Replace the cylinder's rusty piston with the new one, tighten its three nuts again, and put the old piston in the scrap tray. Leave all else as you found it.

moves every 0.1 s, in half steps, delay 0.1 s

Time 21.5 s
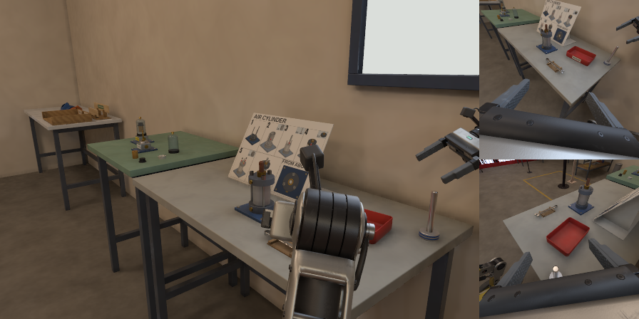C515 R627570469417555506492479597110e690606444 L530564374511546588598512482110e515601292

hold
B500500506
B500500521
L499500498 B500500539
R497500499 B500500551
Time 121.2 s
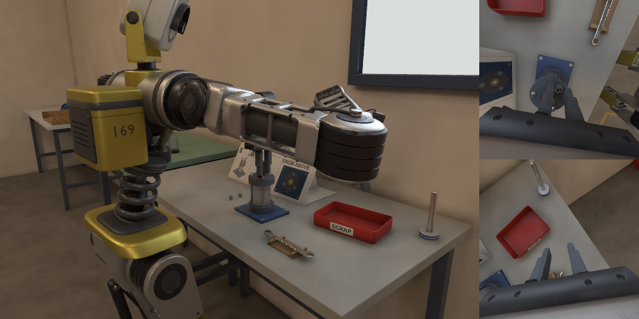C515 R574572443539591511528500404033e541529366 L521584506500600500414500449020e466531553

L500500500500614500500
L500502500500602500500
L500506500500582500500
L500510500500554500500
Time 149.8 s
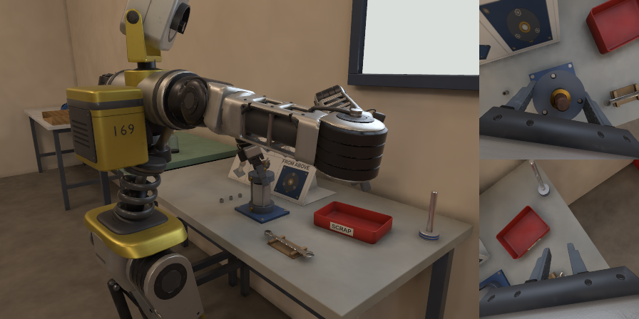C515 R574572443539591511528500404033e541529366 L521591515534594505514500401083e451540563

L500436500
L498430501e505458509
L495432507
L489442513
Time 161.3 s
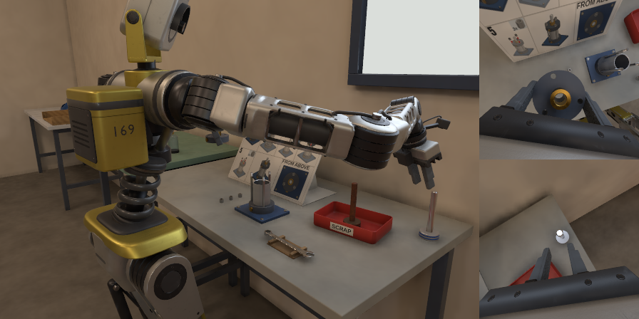C515 R625580466540591514534500406033e560535400 L484569558534594505514500401083e396525573

hold
R502502499
hold
hold
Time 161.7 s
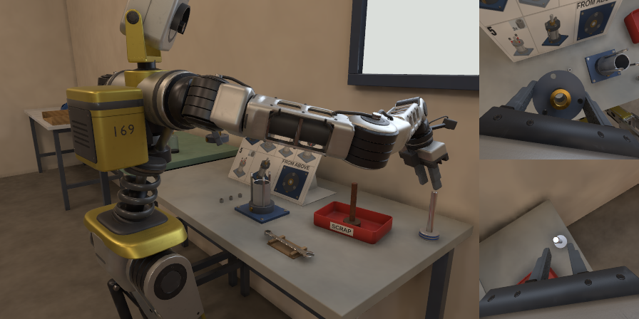C515 R627580465541590514532500405033e560535401 L484569558534594505514500401083e396525573

hold
R502506504
R506512503
R511524508
R516534510
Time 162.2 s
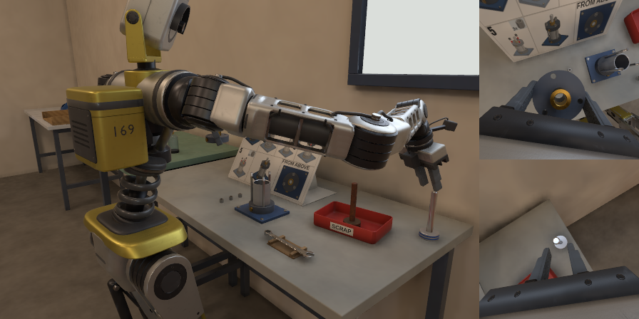C515 R628582465541590514532500405033e560536401 L484569558534594505514500401083e396525573

R519540510
R519540510
R518536509
R514528506
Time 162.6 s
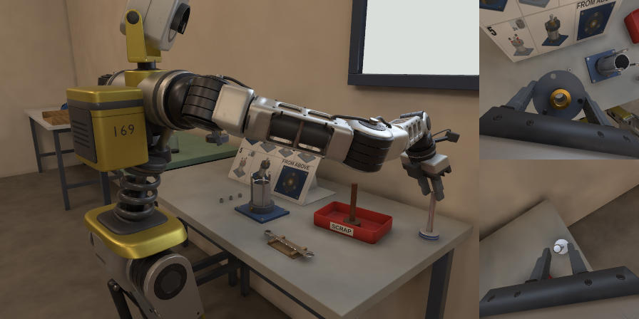C515 R631589467541590514532500405033e560539407 L484569558534594505514500401083e396525573

R508518503
R504510503
hold
R500500500
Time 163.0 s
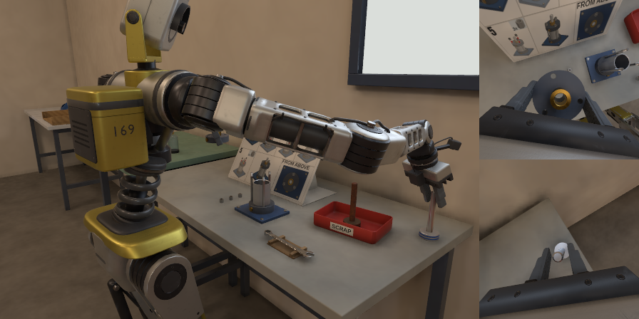C515 R634594468541590514532500405033e560540410 L484569558534594505514500401083e396525573

R501500497500500500468
hold
R500500500
hold
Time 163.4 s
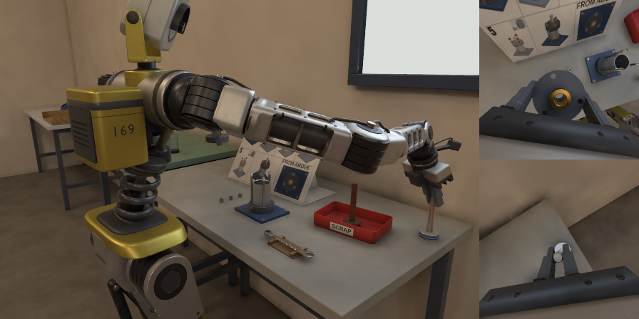C515 R634595468541590514532500405015e560541410 L484569558534594505514500401083e396525573

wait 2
R500490500
R500480500
R500462500
R496448502
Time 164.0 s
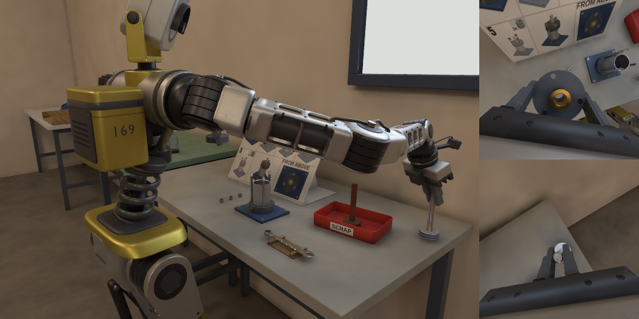C515 R634594468541590514532500405016e561540410 L484569558534594505514500401083e396525573

R489432506500496500500
R478424509500494500500
R461420516499488503500
R447420523499484503500
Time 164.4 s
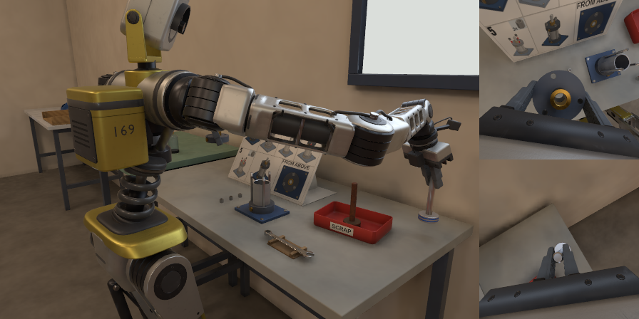C515 R632580469540590514534500406016e561535408 L484569558534594505514500401083e396525573

R437420526499480503500
R430420530499478503500
R426424532499478503500
R422434532499478503500
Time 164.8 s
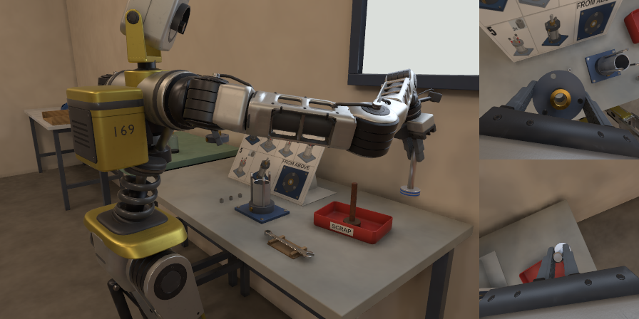C515 R621565474537591518545500411016e562530405 L484569558534594505514500401083e396525573

R415450536499478503500
R410466539499476503500
R402484542499476503500
R397494545500478500500
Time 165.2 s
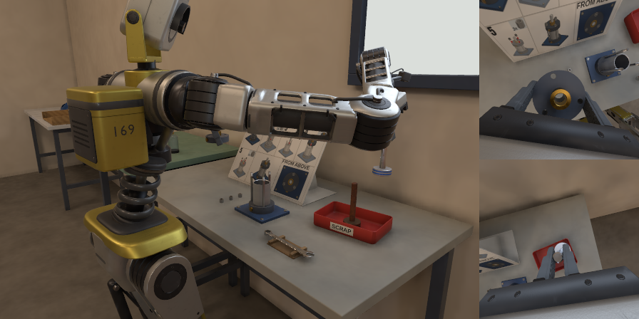C515 R601552482531592524561500421016e562528406 L484569558534594505514500401083e396525573

R395500546500478500500
R394502544501476502500e503500523
R396502543501476502500
R396500543501478502500
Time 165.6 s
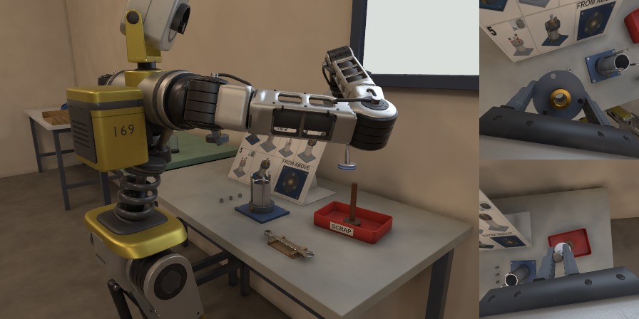C515 R578551492526592529574500432016e563528410 L484569558534594505514500401083e396526573

R397500545501478502500
R399500544502478499500
R400502541502478499500
R402504540502478499500
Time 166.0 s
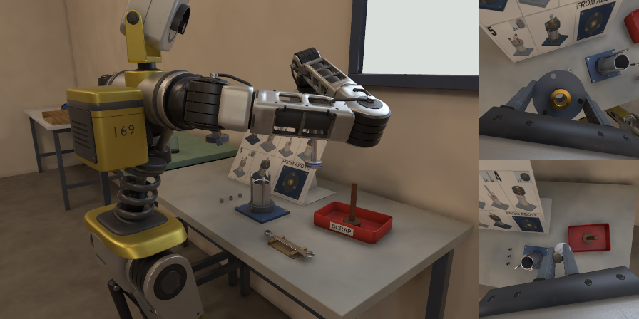C515 R556552502521592533584500446016e563529420 L484569558534594505514500401083e396526573

R408506539502480499500
R411508538504482498500
R417512535504482500500
R422514532503482501500
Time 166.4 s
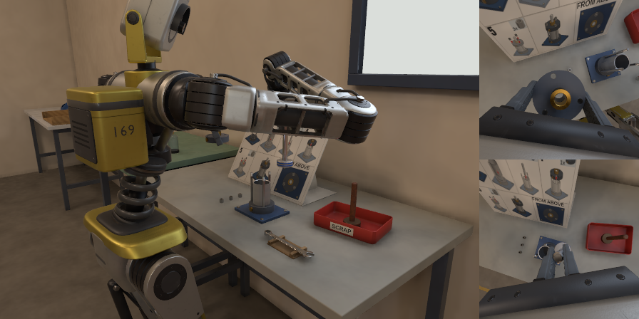C515 R536553510517591538591500459016e562531433 L484569558534594505514500401083e396526573

R436514525502486499500
R453514518502490499500
R473512509502494499500
R487510505
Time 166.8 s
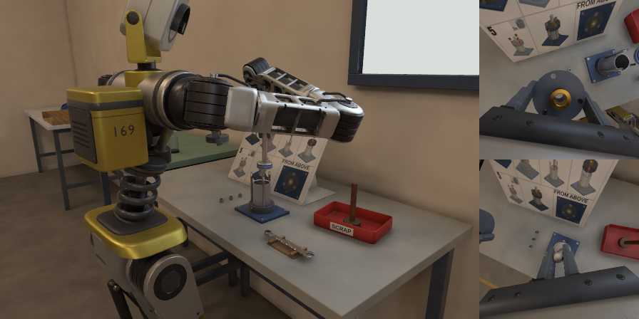C515 R522557516513590541595500469016e559533443 L484569558534594505514500401083e396526573

hold
hold
hold
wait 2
R502498499
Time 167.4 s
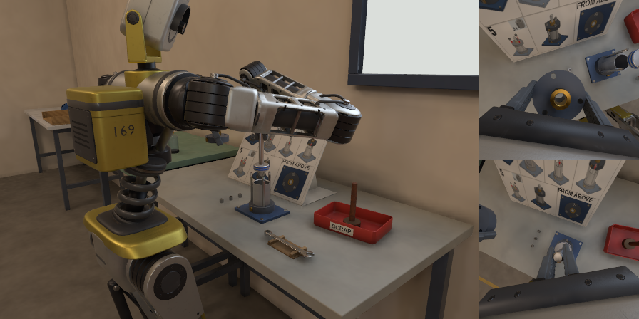C515 R520558517513590541595500470016e558534444 L484569558534594505514500401083e396526573

hold
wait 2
R499504498
R499510498
R499520498
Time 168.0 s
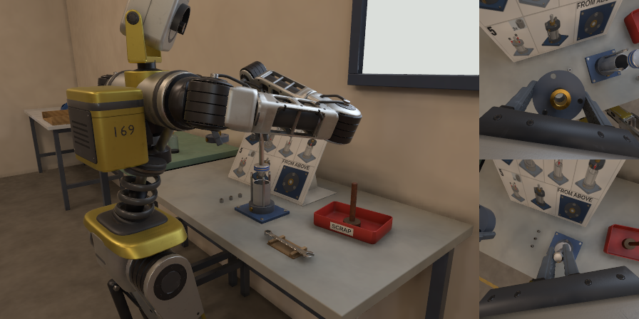C515 R521559517513590541595500470016e558534443 L484569558534594505514500401083e396526573

R499526498
R499530498
R499530498
R500528500
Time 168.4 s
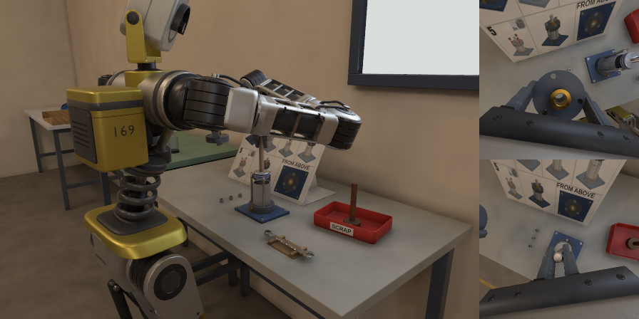C515 R520565517513590541595500470016e558537442 L484569558534594505514500401083e396526573

R499526498
R499526498
R499530498
R500536500
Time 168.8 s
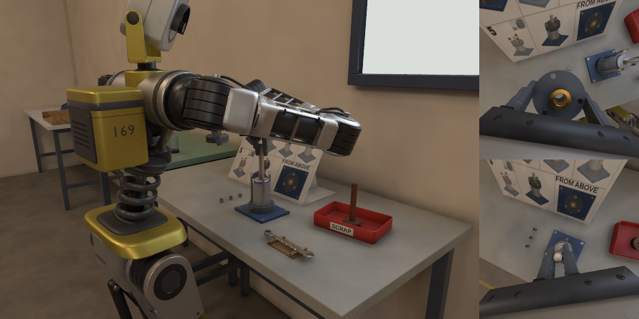C515 R520571517513590541595500470016e558540440 L484569558534594505514500401083e396526573

R500540500
R499540498
R499538498
R500532500
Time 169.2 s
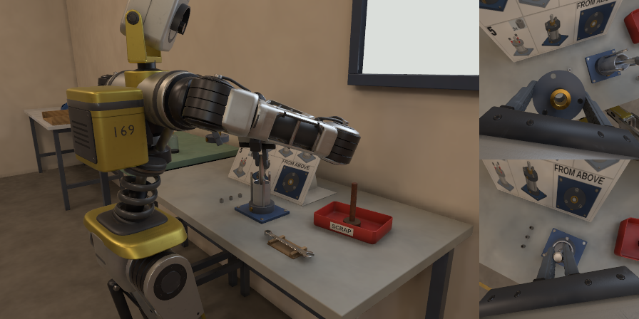C515 R520580517513590541595500470016e557545438 L484569558534594505514500401083e396526573

R500524500
R500514500
R499506498
R499502498
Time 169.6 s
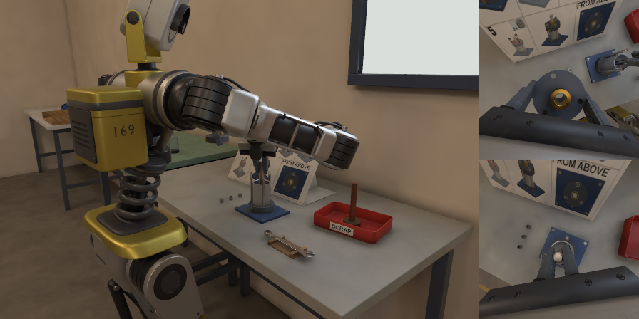C515 R520585517513590541595500470016e556547437 L484569558534594505514500401083e396526573

hold
hold
R500498500
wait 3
R500500500500500500517
hold
hold
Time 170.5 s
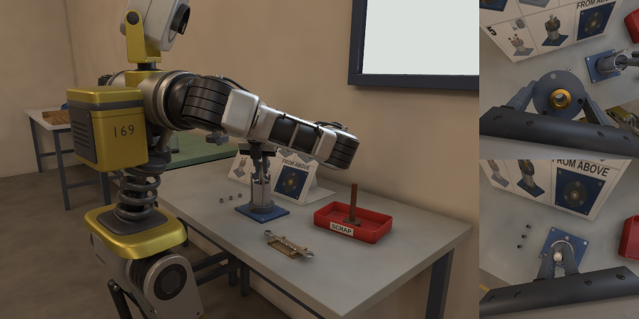C515 R520585517513590541595500470017e556547437 L484569558534594505514500401083e396526573

hold
R499498498
R497492495
R497482490
R496468484
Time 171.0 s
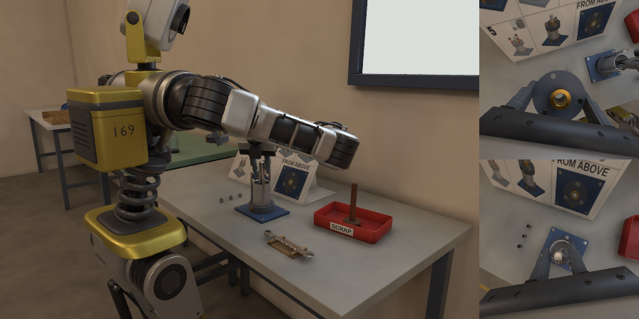C515 R520585517513590541595500470033e556547437 L484569558534594505514500401083e396526573

R497456477
R501450468498504501500
R510456459498508501500 L503498496
R525468449496514502500 L510498488
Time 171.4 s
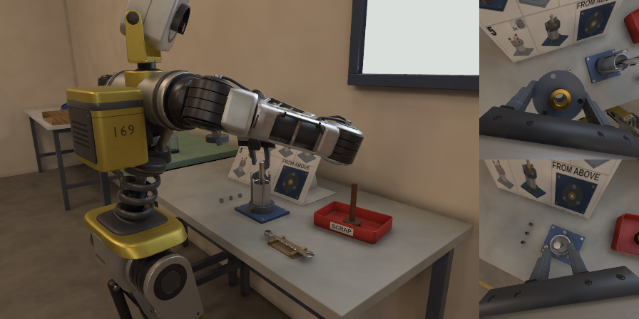C515 R520576511513590541595500469033e558543436 L484569558534594505514500401083e396526573

R542480437496522505500 L519498476
R555492428496528505500 L534498462
R564500424496532502500 L545498447
R570504427496534502500 L556498434
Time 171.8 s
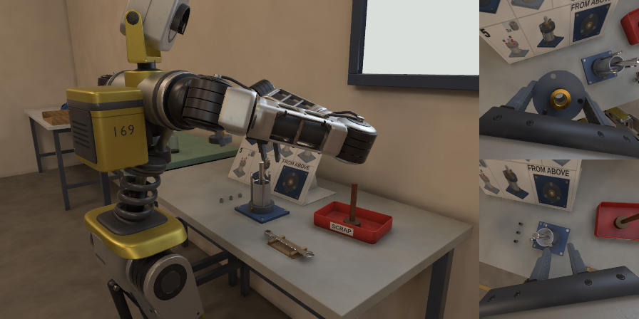C515 R528571498517592536589502455033e561540423 L488569554534594505514500401083e402527574

R575504431496534502500 L562500424
R576504433496534502500 L567500422
R575502429496532500500 L567498422e610504485
R573502423497532499500 L566498423e606498478
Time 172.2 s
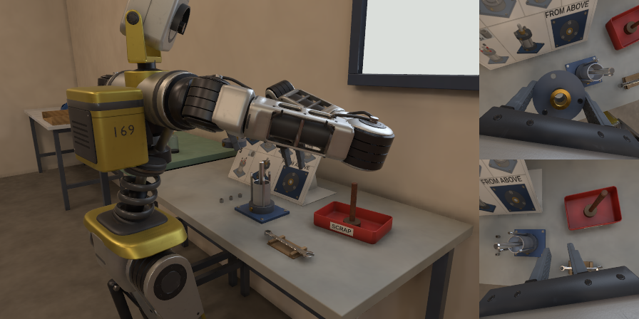C515 R544572483524593529575502433033e560537403 L502570538534594505514500401083e423529574

R571502420499534498500 L564500424e599496473
R565502416499534498500 L558502429
R562500416501534497500 L550506440
R555502412501534497500 L538508455
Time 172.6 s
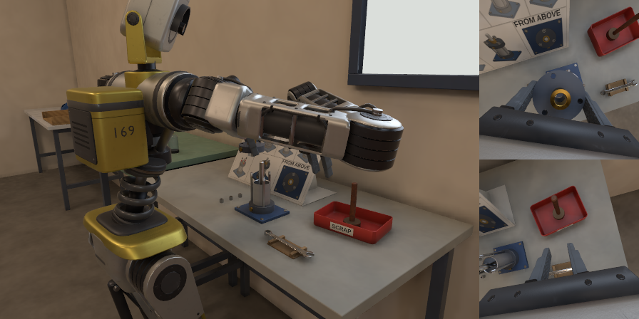C515 R559572466531593521556500417033e555531384 L515570522533594505514500401083e445529568

R550500415501532497500 L524508472
R543500428501528497500 L510508485
R536500443501522497500 L503506496
R527500461501516497500 L500502500
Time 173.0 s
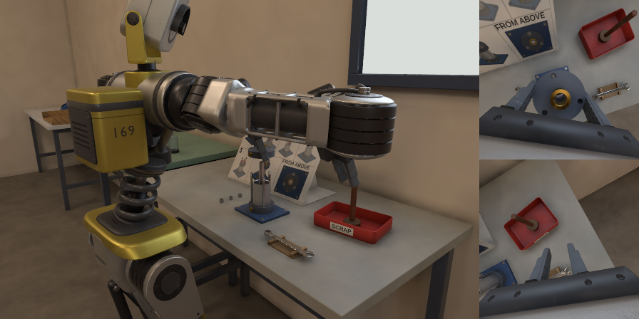C515 R569572449536592515537500407033e545522368 L521572515534594505514500401083e453530564

R517500477501510497500
hold
hold
R500500500
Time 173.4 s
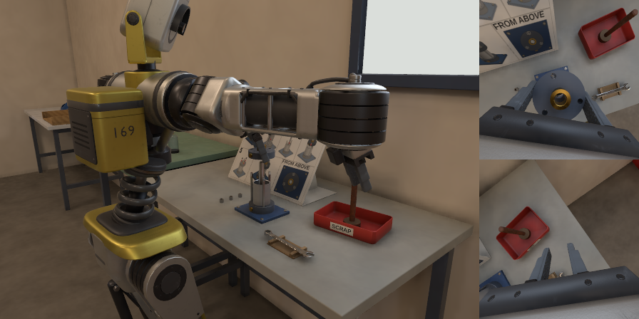C515 R574572442539591512527501404033e541518365 L521573515534594505514500401083e453530564

hold
L500500500
L500502500
L500506500
L500512500
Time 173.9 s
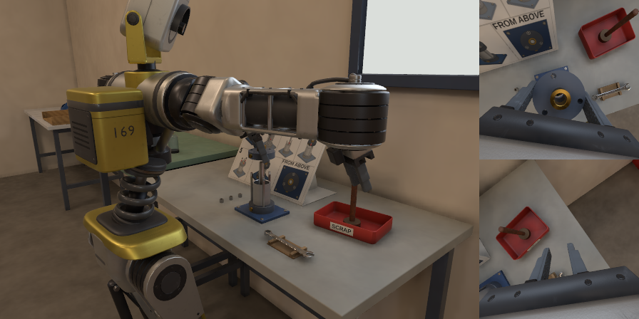C515 R574572442539591511527500404033e541518365 L521574515534594505514500401083e453531564

L498518501
L498524501
L500530500
L500534500
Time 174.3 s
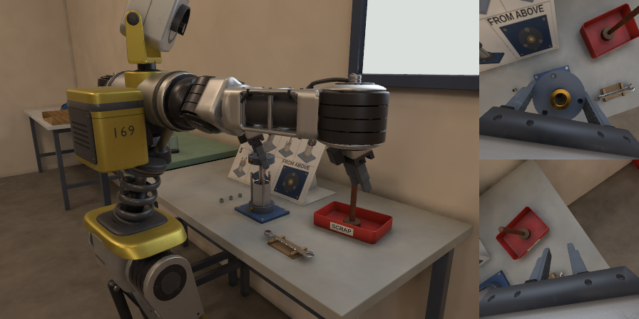C515 R574572442539591511527500404033e541518365 L521578515534594505514500401083e452533564

L500534500
L498532501
L500528500
L500524500
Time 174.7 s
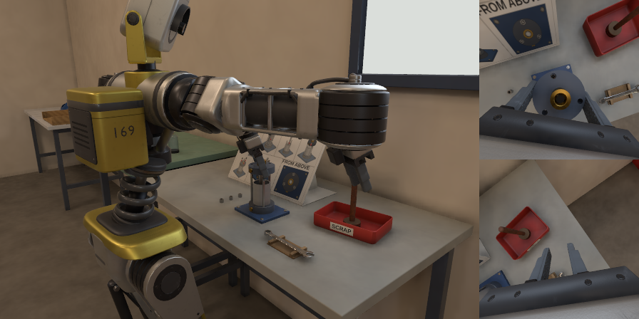C515 R574572442539591511527500404033e541518365 L521586515534594505514500401083e452537563

L499522498
L499522498
L498522501
L500520500
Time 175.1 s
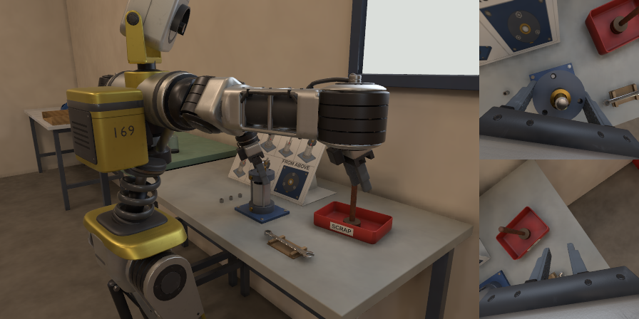C515 R574572442539591511527500404033e541518365 L521591515534594505514500401083e451540563

L500514500
L500508500
L500504500
hold
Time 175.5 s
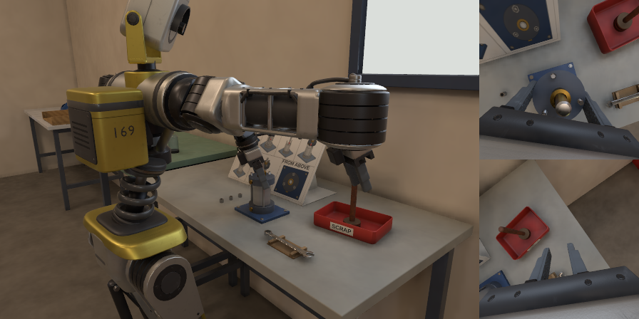C515 R574572442539591511527500404033e541518365 L521594515534594505514500401083e451542562

hold
L500498500
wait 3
L500500500500500500520
hold
hold
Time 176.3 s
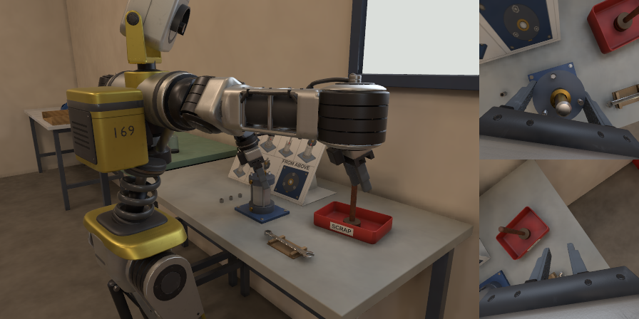C515 R574572442539591511527500404033e541518365 L521594515534594505514500401084e451542562

hold
hold
L497494499
L493484499
L486468499
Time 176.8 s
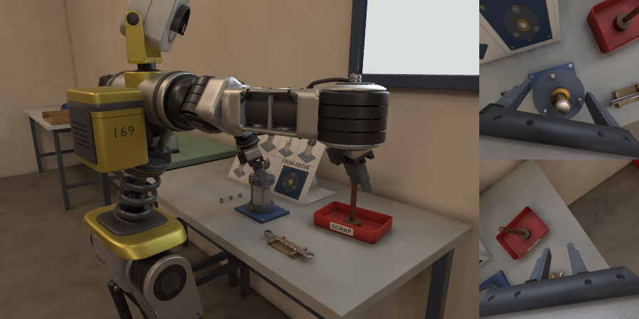C515 R574572442539591511527500404033e541518365 L521593515534594505514500401103e451541562

L483456498
L479444500
L475440504501504502460
L473444521503510505460
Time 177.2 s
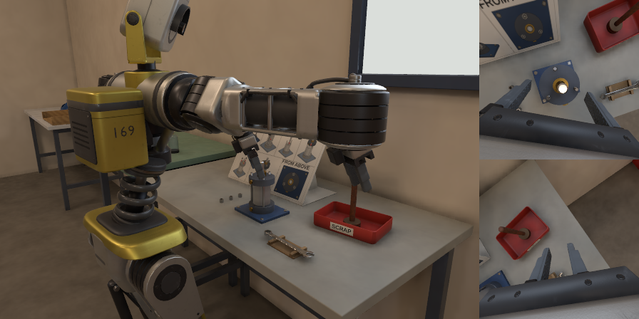C515 R574572442539591511527500404033e541518365 L517583515534594505514500401103e449537564

L472458537503516510460
L467482553506522515460
L464504564508530519460
L460530566506536520460
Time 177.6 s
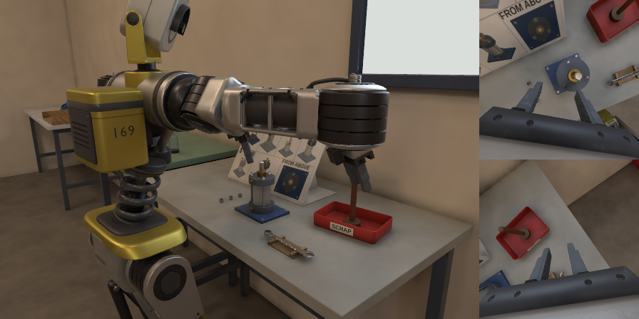C515 R574572442539591511527500404033e541518365 L510576524527596504499504400063e443531569

L459552560505538522460
L457572552503540523488
L458582545502538521500
L461584538500534518500
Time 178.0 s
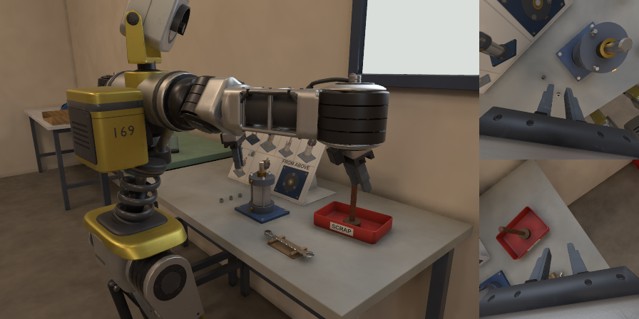C515 R574572442539591511527500404033e541518365 L501589536511599501470504405021e433532572

L467578531501530515500
L475564522501522511500
L483548516499514507500
L493530508500508504500
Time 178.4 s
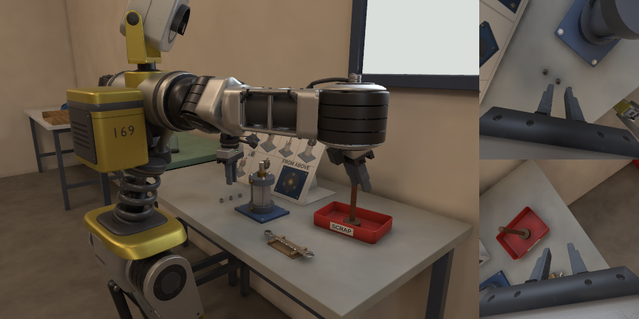C515 R574572442539591511527500404033e541518365 L495604542501600500452501412021e429538572

L496518502
hold
L500502500
hold
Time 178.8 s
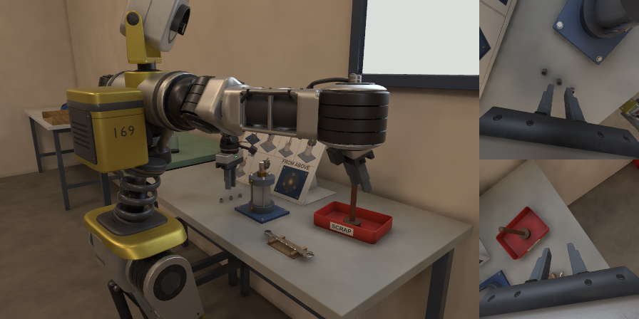C515 R574572442539591511527500404033e541518365 L494608543500600500450500414021e429539571

hold
L502506499
L500514500
L500526500
L500532500
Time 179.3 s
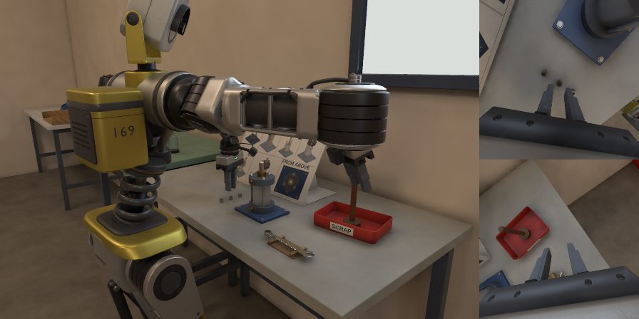C515 R574572442539591511527500404033e541518365 L494609543500600500450500414021e429540571

L500534500
L500530500500498500500
L500520500e504502498
L500512500
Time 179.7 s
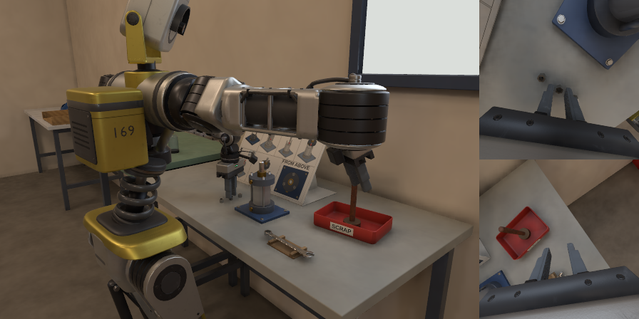C515 R574572442539591511527500404033e541518365 L494617543500600500451500413021e430543570

hold
hold
L500500500500500500478
hold
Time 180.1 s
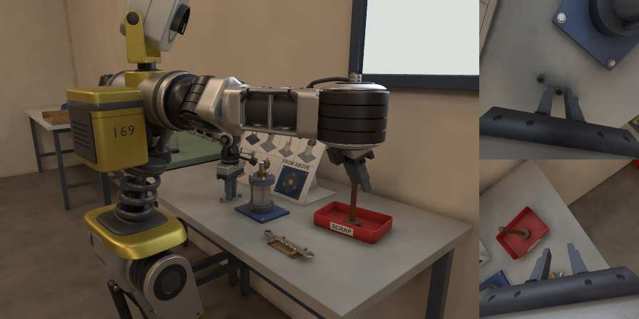C515 R574572442539591511527500404033e541518365 L494618543500600500451500413021e430543570

hold
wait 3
L500492500
L500482500
L504470498500490500500
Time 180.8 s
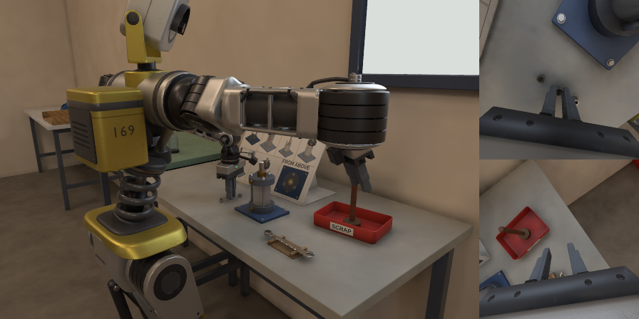C515 R574572442539591511527500404033e541518365 L494616543500600500451500413012e430543570

L506458495500476500500
L511446487500458500500
L516438483500438500500
L522436477500420500500
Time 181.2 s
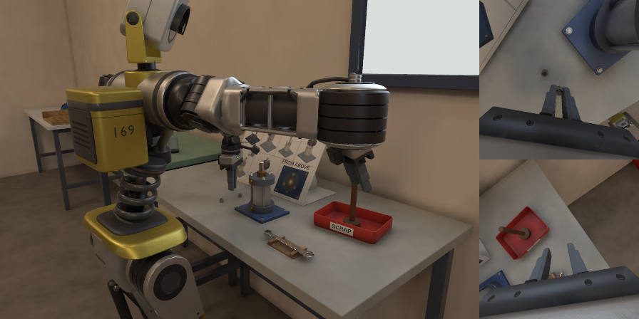C515 R574572442539591511527500404033e541518365 L496607541500600500473500404012e431540571

L525436474500408500500
L525438471500402500500
L525438471500400500500
L525438471500400500500e538482491
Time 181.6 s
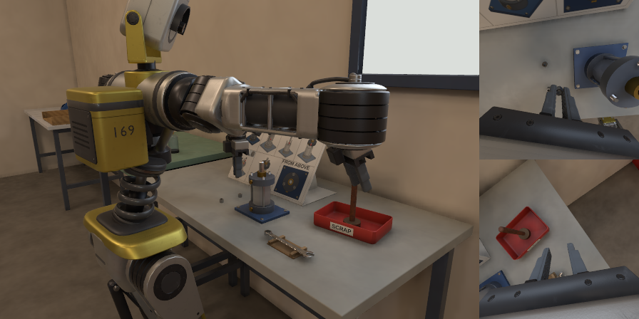C515 R574572442539591511527500404033e541518365 L500594536500600500531500405012e436538570

L525440471500400500500e540478490
L527450465498400501500
L528464458498400501500
L526482455500406500500
